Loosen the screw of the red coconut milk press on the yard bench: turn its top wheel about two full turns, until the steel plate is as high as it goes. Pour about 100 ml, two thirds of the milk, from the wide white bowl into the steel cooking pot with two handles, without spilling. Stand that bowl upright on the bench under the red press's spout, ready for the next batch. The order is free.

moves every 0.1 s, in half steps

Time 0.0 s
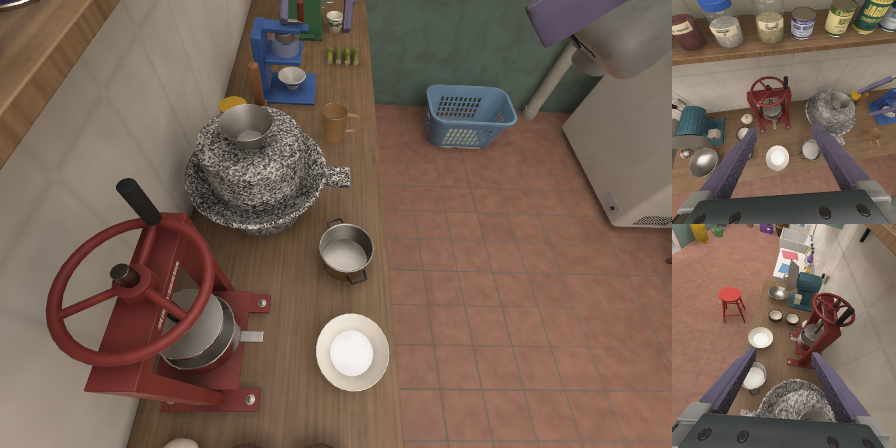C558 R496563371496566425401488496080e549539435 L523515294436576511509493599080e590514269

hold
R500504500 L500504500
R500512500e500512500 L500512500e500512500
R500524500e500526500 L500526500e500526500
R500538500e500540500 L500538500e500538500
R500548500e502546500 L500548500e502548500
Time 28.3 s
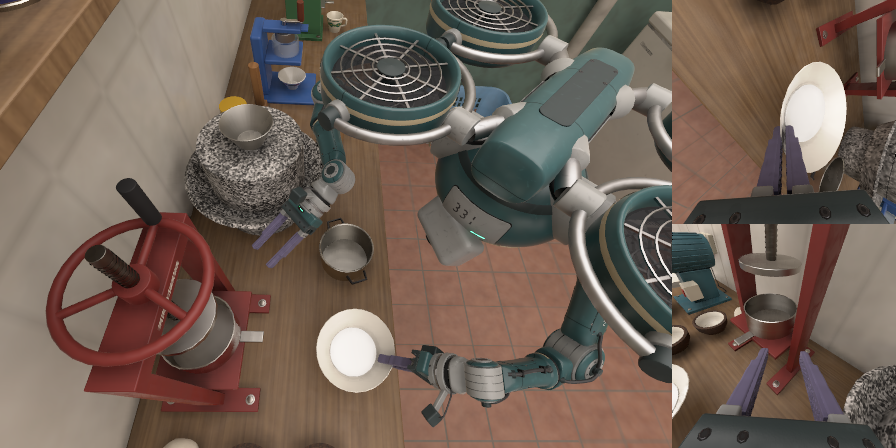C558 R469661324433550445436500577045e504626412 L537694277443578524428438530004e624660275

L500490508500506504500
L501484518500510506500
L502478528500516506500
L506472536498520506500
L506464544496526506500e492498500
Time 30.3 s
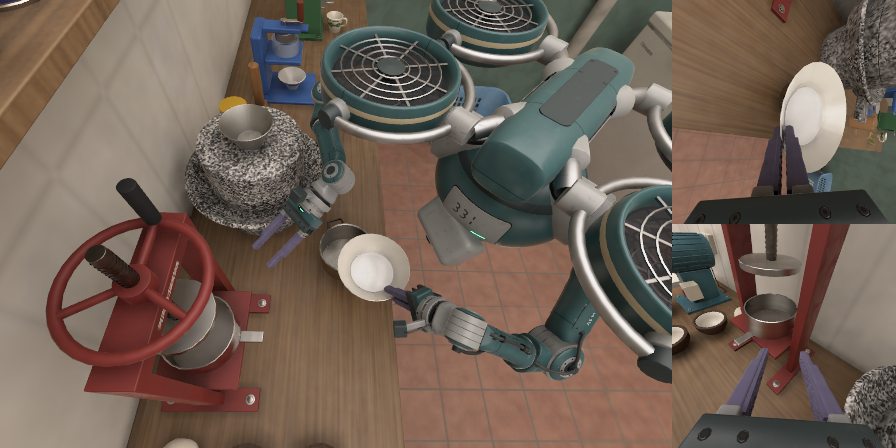C558 R469661324433550445436500577045e504626412 L541682314464576554468436570004e614659276

hold
hold
hold
hold
L496498506500500500500
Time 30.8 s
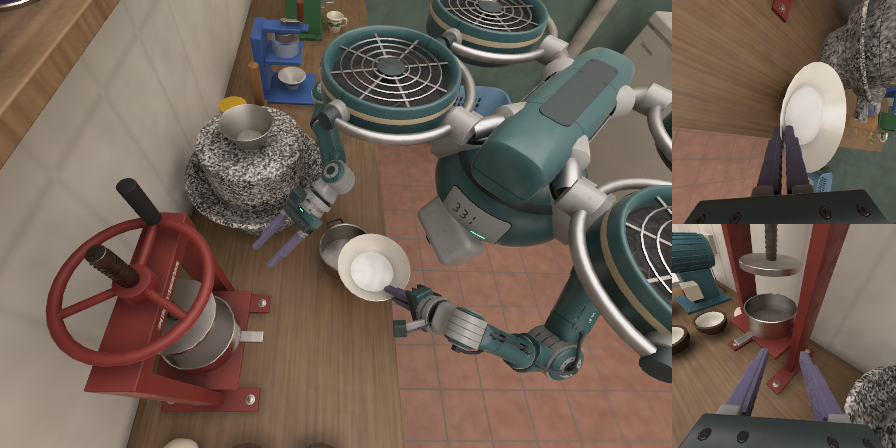C558 R469661324433550445436500577045e504626412 L541682314465577553468436570004e613658276

L491498514496500498500
L487498521490500493500
L484496527486500491500
L482496529484500491500
L482494527484500491500
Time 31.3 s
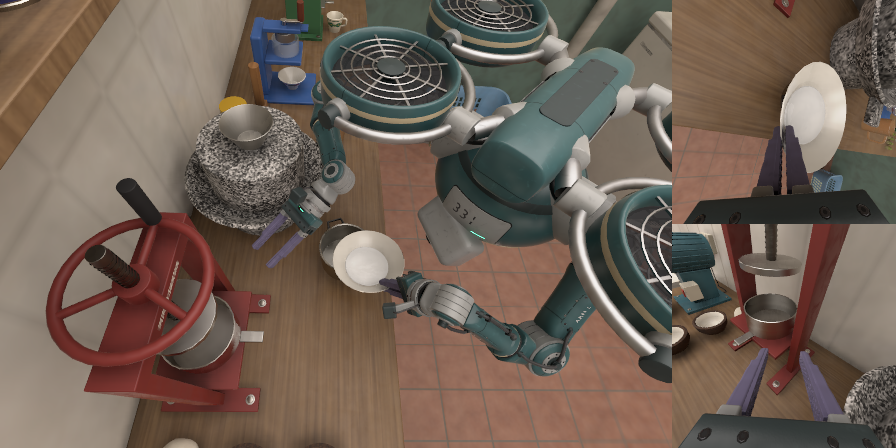C558 R468661324433550445436500577045e504626412 L538682319470584544463447576004e604656278

L487490521484500491500
L491484516484500491500
L491482514484500491500
L491482514484500491500e454464505
L491484512486500493500e458462502
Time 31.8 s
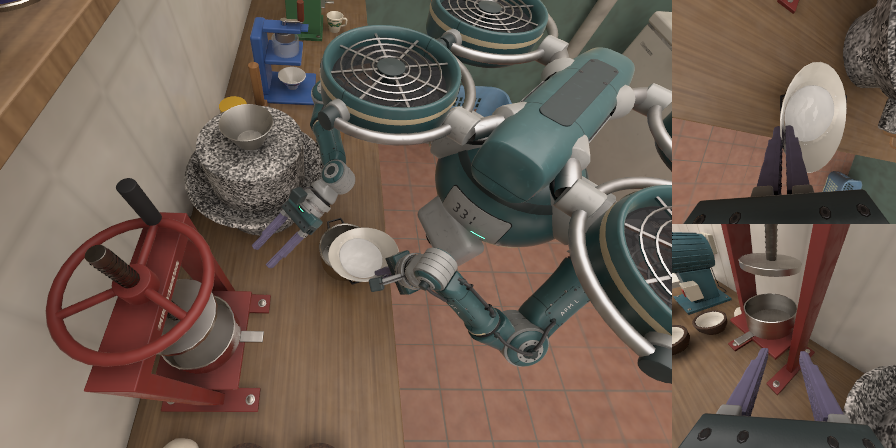C558 R469661324433550445436500577045e504626412 L536680323478593530459463584004e592650281

L493486510490500495500e466464500
L495488510492500496500e472470504
L495490510492502496500e471470508
L493490510490502495500e471470510
L494490508492500496500e473472511
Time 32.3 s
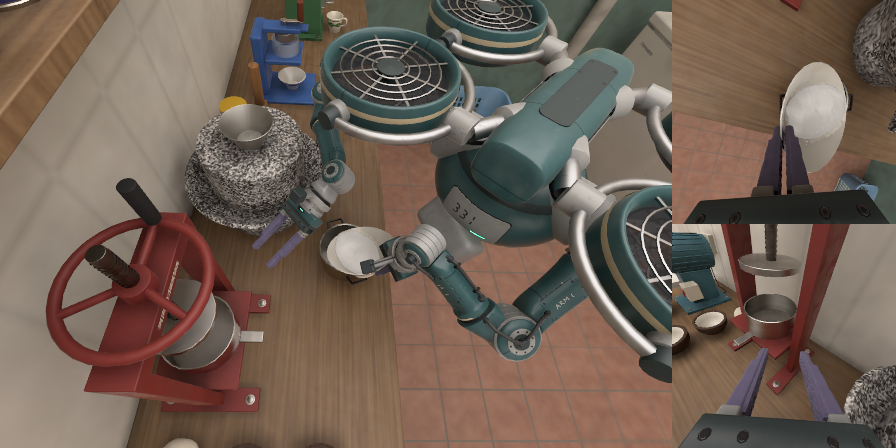C558 R468661324433550445436500577045e504626412 L535678325484597520458475587004e585642283

L496490508492498496500e477472509
L496492508494500498500e479474509
L496492506494500498500e482474507
L496492506494500498500e482474507
L496490506494500496500e479472511
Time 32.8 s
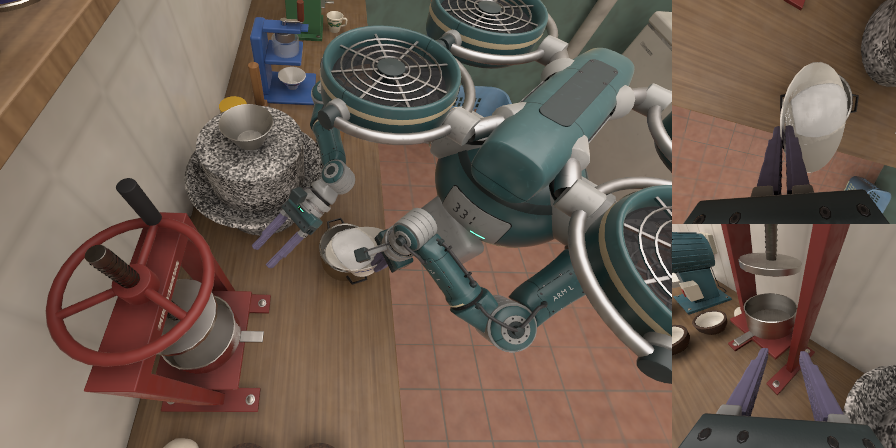C558 R469661324433550445436500577045e504626412 L534677327489599512457484589004e580636285

L496490506492500496500e483476511
L498492504494500498500e483476511
L498492504496500500500e488480507
L498494502498500500500e492484504
hold
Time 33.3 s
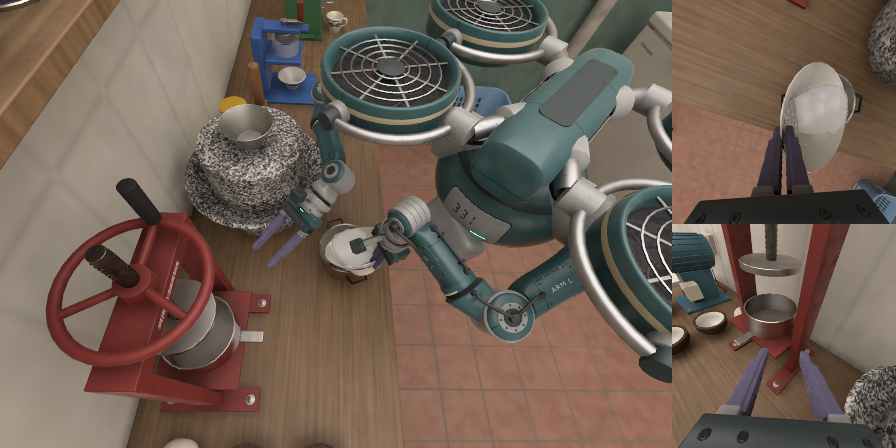C558 R469661324433550445436500577045e504626412 L533675328492599507456490589004e577631287

hold
hold
hold
hold
hold
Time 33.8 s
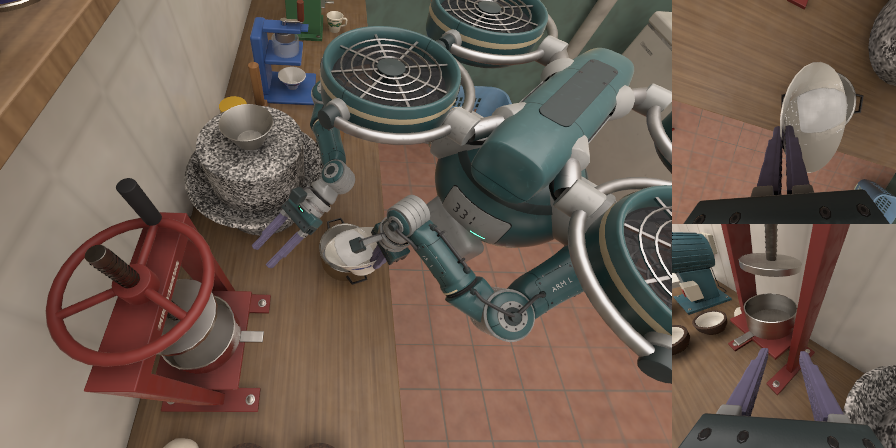C558 R468661324433550445436500577045e504626412 L533675328492599506456491589004e577631287

hold
hold
hold
hold
hold
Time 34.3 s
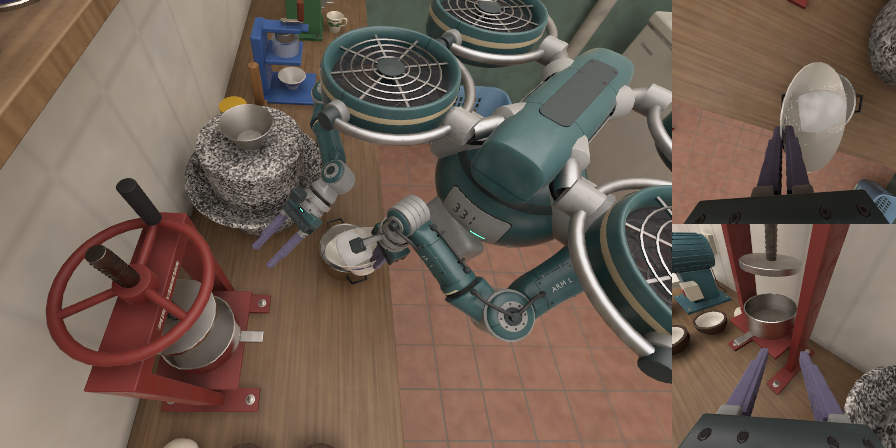C558 R468661324433550445436500577045e504626412 L533675328492599506456491589004e577631287

L500502496506500504500
L502506494512500507500e520508473
L507508490518500509500
L507510486521500511500
L509510484523500513500
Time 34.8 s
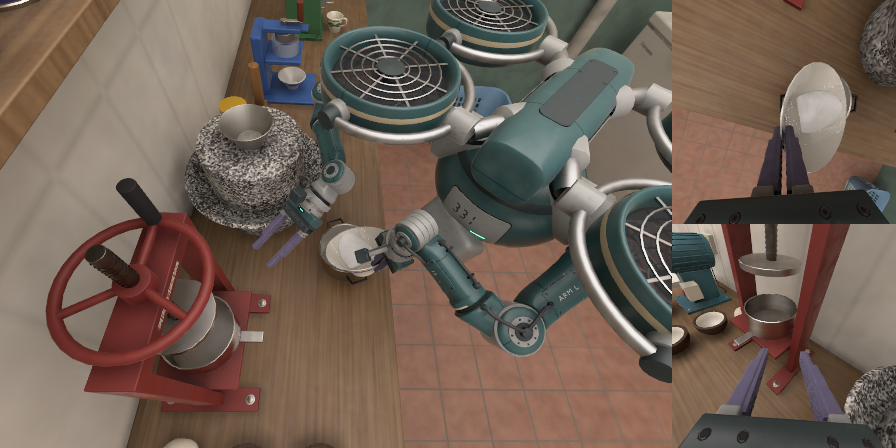C558 R468661324433550445436500577045e504626412 L534677326486598516457479588004e582634281

L509510482523500513500
L509510484521500513500
L509512484519500511500
L507512486517500511500
L505510488517500511500
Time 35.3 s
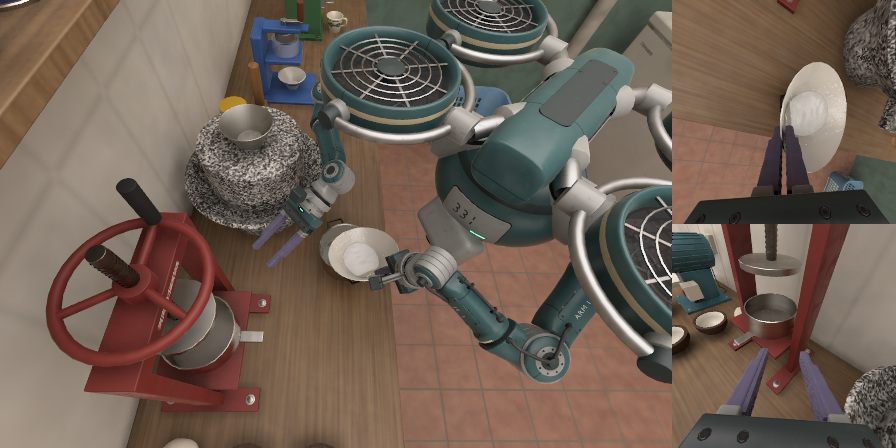C558 R468661324434550445436500577045e504626412 L536680322477592532460461583004e594641273

L505510490517500511500
L505510490518500509500
L504510492520500509500
L504512492519500511500
L504512492517500511500
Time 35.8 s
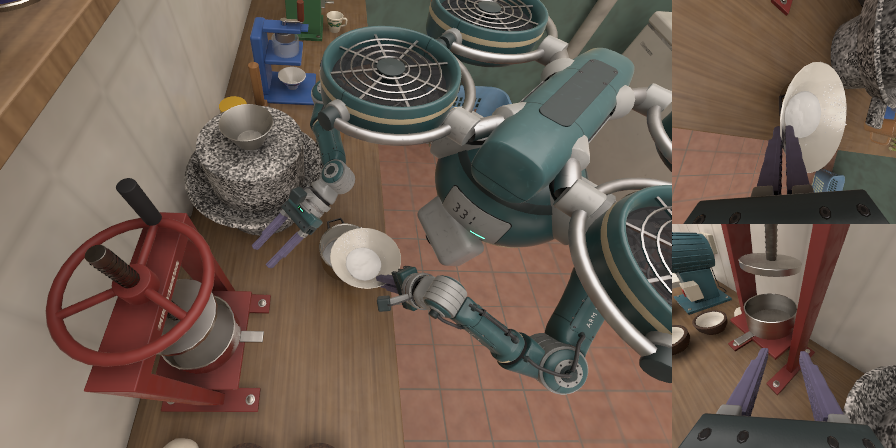C558 R468661324433550445436500577045e504626412 L537683320470584545464446576004e604647270

L504512492517500511500
L502508494514500509500
L502506494512498507500
L500502498508500504500
L500500498
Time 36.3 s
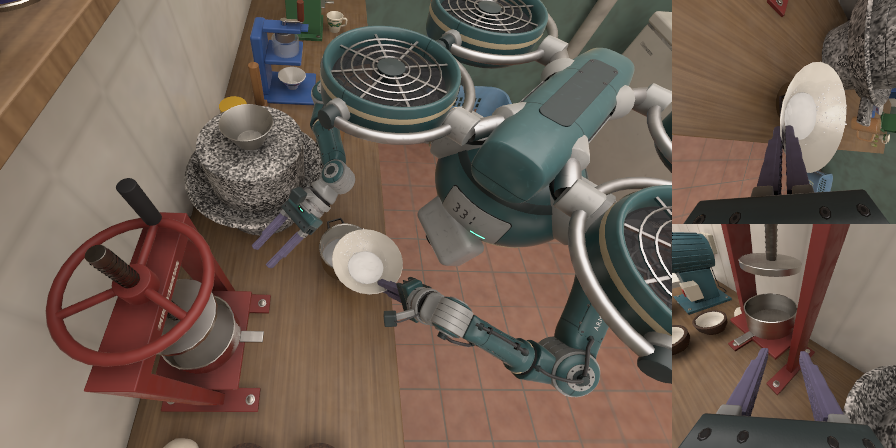C558 R469661324433550445436500577045e504626412 L538686319465577553467437570004e611650269

L500498500502500502500
hold
hold
hold
L502494492
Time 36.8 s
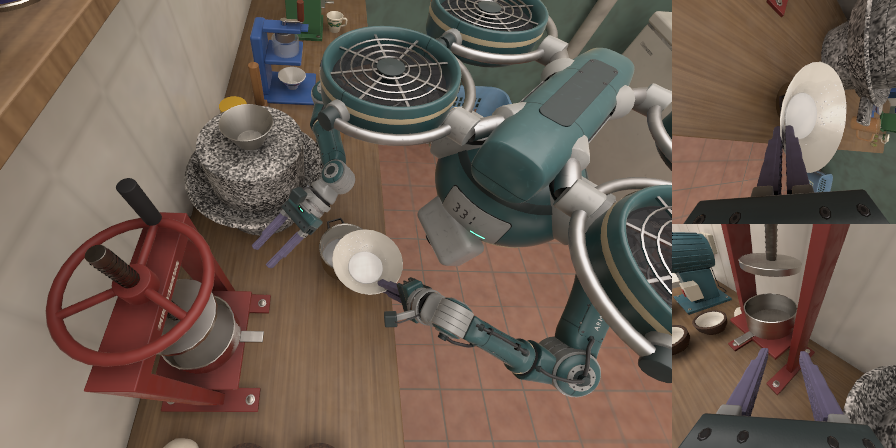C558 R468661324433550445436500577045e504626412 L538686319465577553467436570004e611650269

L507490484
L512488469504494502500
L514490461504486502500
L508496456502476500500
L498500462502468500500
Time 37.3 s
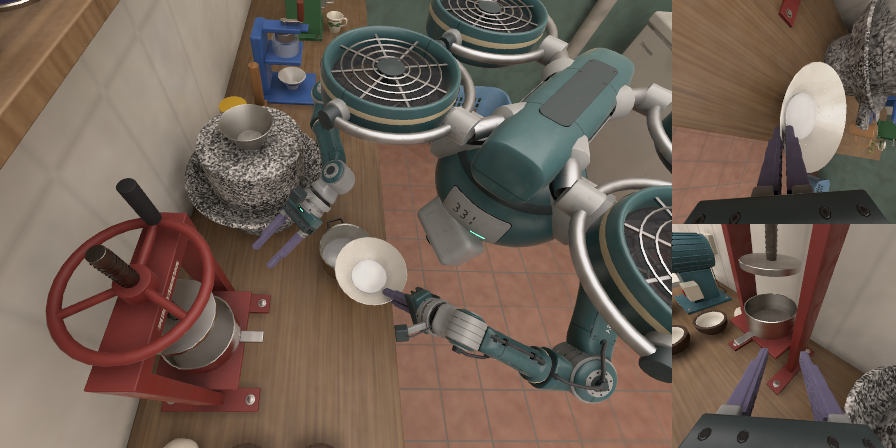C558 R469661324434550445436501577045e504626412 L541685312460576551462436566004e617649267

L490504465502462500500
L488506467502460502500
L484508469502460502500
L480510471502460502500
L473512472502462502500
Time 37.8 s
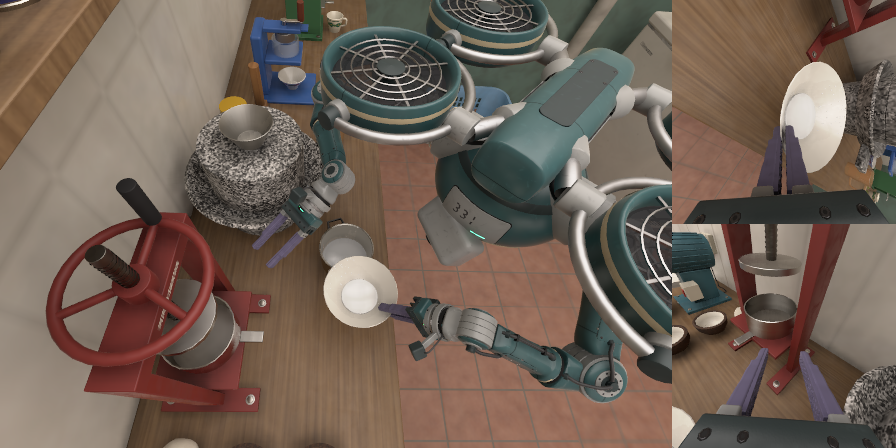C558 R469661324433550445436500577045e504626412 L537687304445576534442436550004e623651267

L467512474502462502500
L459516474502460500500
L453518473502460500500
L445520473502460502500
L439522475502460502500
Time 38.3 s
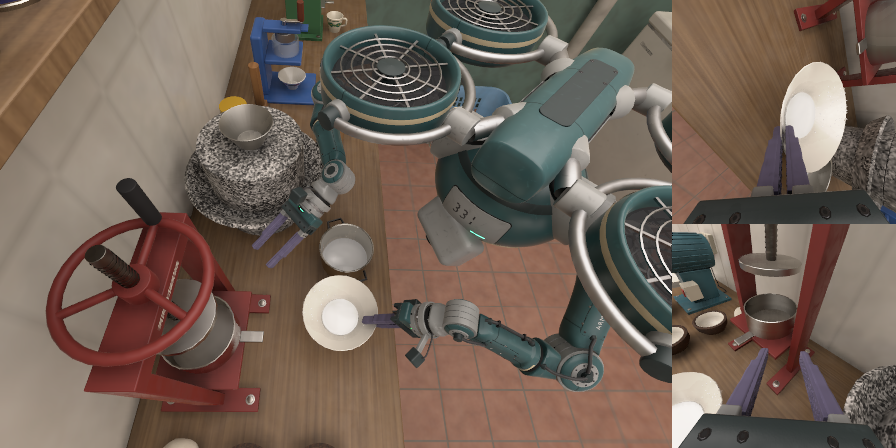C558 R469661324433550445436500577045e504626412 L529691298438577516429437530004e617656272

L433524474500460502500
L429524476500460502500
L423526476500462504500
L419528477500464504500
L419528481500472504500
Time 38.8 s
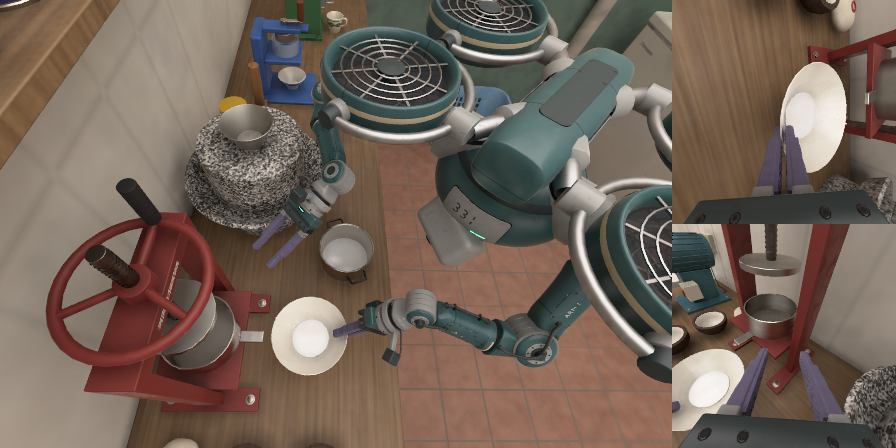C558 R469661324433550445436500577045e504626412 L510699291437577493423437501004e602659283

L423526488500480502500
L428524492
L436522496
L454522499498500504500
L474522501
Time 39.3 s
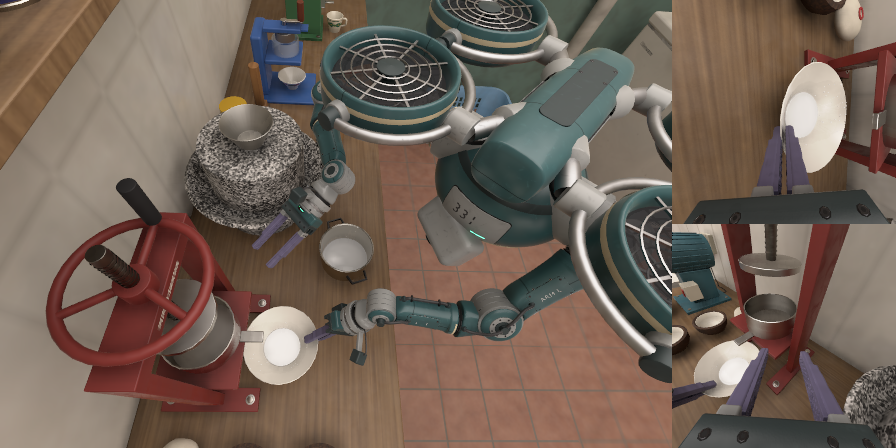C558 R468661324433550445436500577045e504626412 L494706290438577487423437494004e586653293

L490518499
L496512498
hold
hold
L500502500
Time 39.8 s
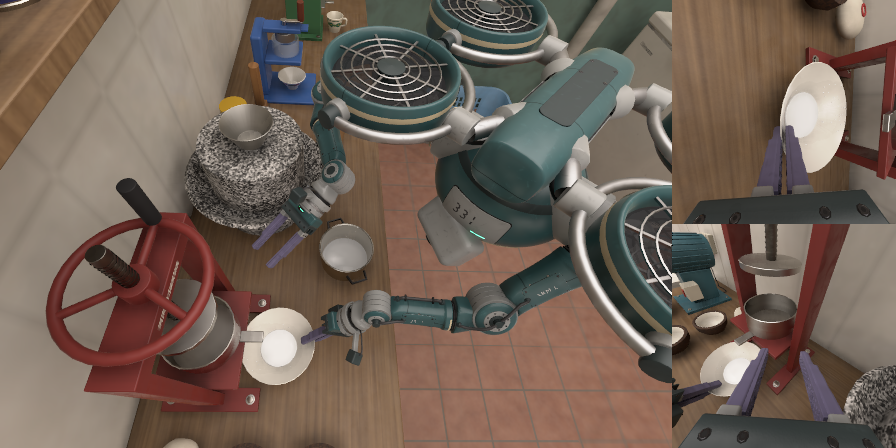C558 R468661324433550445436500577045e504626412 L493709290437577487423436494004e585653295

hold
hold
L500504500498500500536
hold
L500504500500500500500
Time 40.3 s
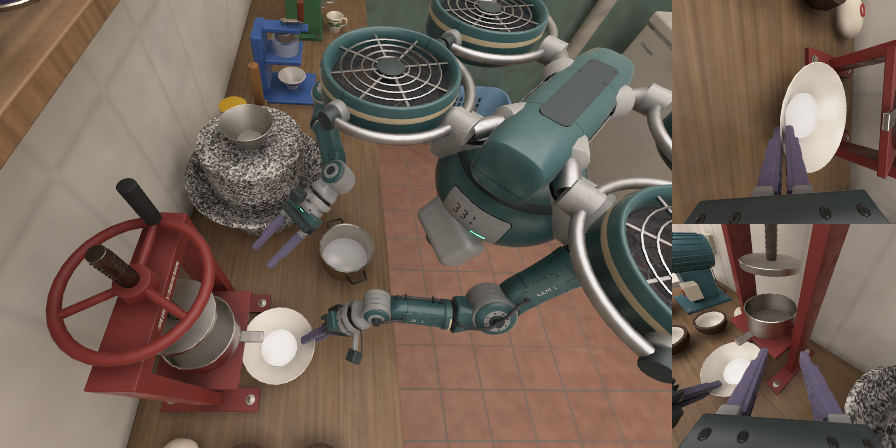C558 R468661324433550445436500577045e504626412 L493709290437576486423436495004e585653296

hold
hold
hold
hold
hold
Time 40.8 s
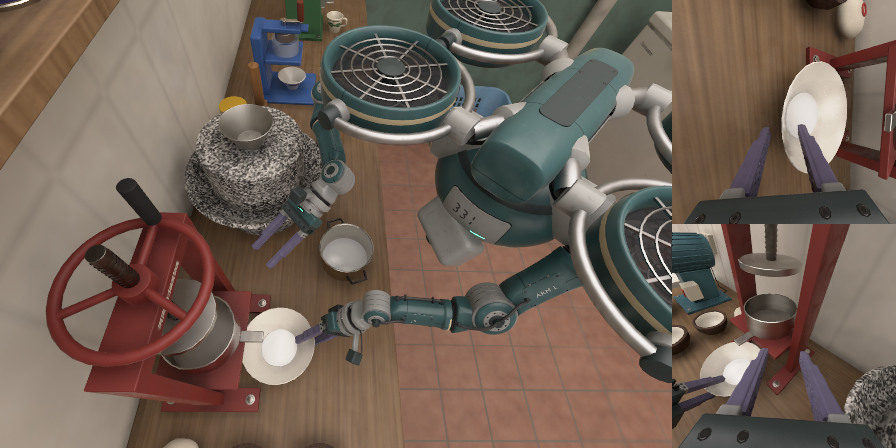C558 R468661324433550445436500577045e504626412 L493709290437576486423436495040e585653296

L504494500
L512484501
L522472503
L534458508
L543444510
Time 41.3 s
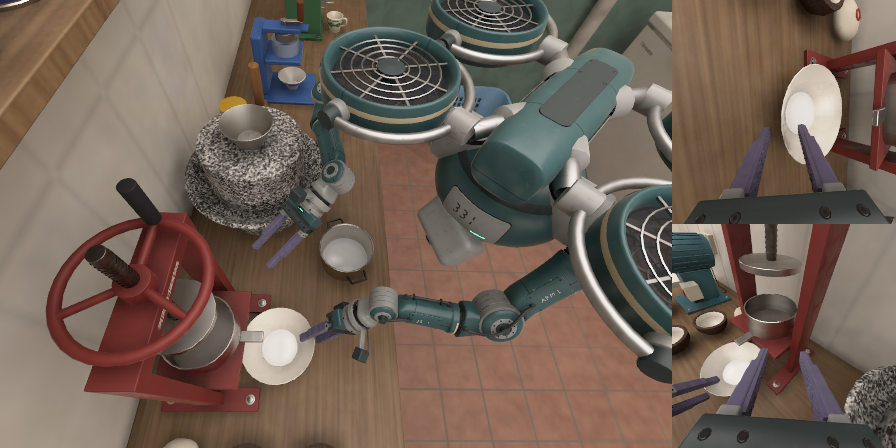C558 R468661324433550445436500577045e504626412 L495705290437576486423436495040e589655292

L551432511
L551424511
L551416513
L543422510
L536438508
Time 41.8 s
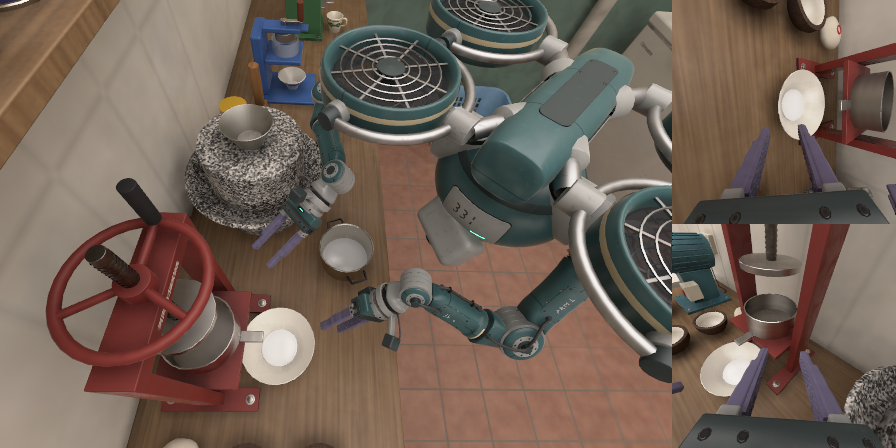C558 R468661324434550445436500577045e504626412 L509686293437576486424436495040e597657284

L522462505
hold
hold
hold
hold
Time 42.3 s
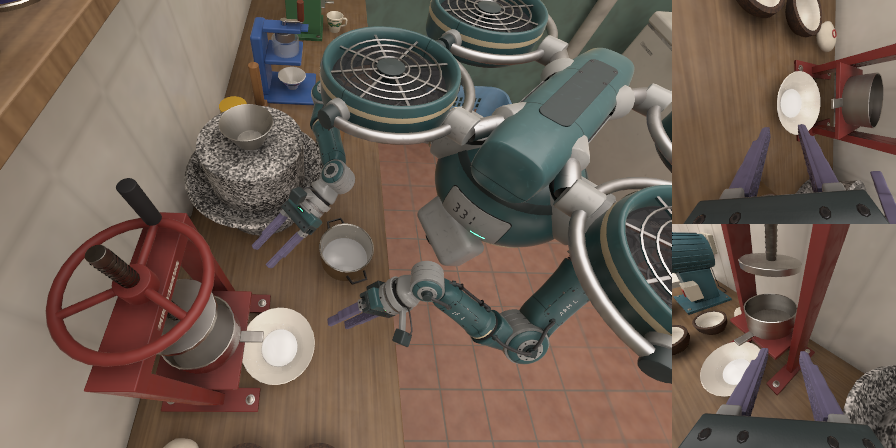C558 R468661324433550445436500577045e504626412 L511681294437576486423436495040e597656283

hold
hold
hold
hold
hold
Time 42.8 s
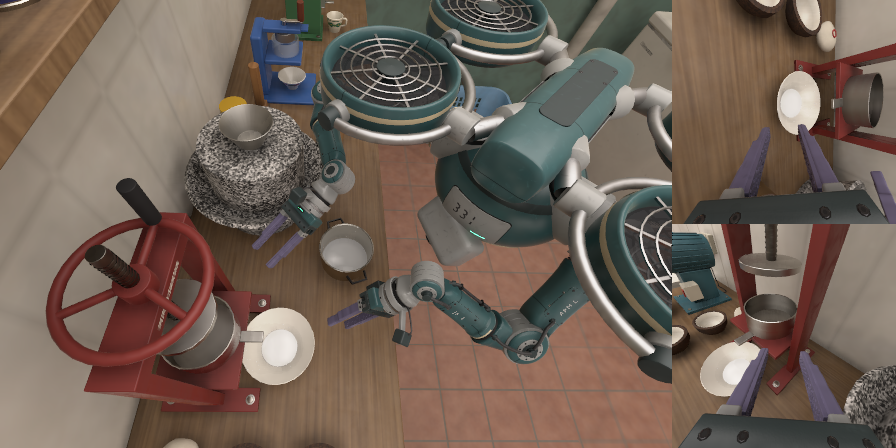C558 R468661324433550445436500577045e504626412 L511681294437576486423436495040e597656283

hold
hold
hold
hold
hold
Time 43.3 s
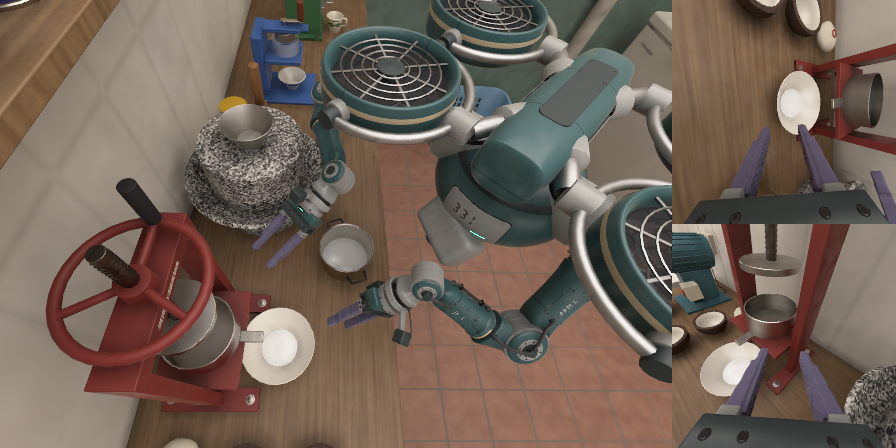C558 R468661324433550445436500577045e504626412 L511681294437576486423436495040e597656283

hold
hold
hold
hold
hold
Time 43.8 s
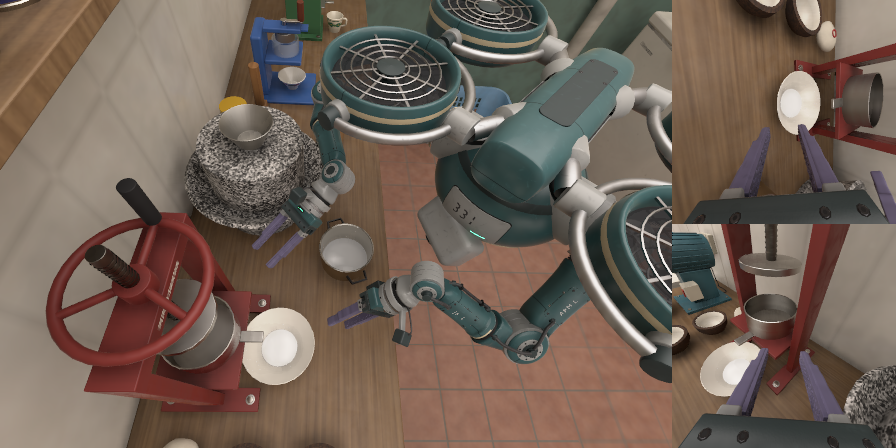C558 R468661324433550445436500577045e504626412 L511681294437576486423436495040e597656283

done
